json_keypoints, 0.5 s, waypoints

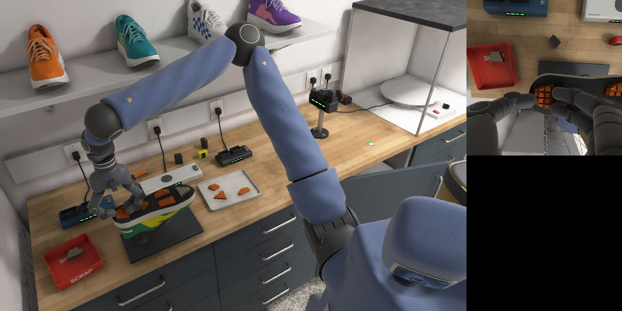R 641 -473 950, 0 1 -100, -95 -31 -1, 26, tips 0 -26 159, 15 22 161, -15 22 161. Base. Camera 415 305 1680, -13 -79 -59, -98 19 -4
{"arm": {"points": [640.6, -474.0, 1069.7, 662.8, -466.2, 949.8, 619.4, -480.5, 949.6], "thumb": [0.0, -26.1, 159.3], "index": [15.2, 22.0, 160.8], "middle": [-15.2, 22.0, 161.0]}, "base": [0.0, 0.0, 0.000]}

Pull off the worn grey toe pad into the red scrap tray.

{"arm": {"points": [641.1, -474.2, 1070.1, 666.3, -465.4, 950.3, 616.9, -481.7, 950.0], "thumb": [0.0, -28.0, 158.6], "index": [15.2, 26.3, 159.9], "middle": [-15.2, 26.4, 160.1]}}
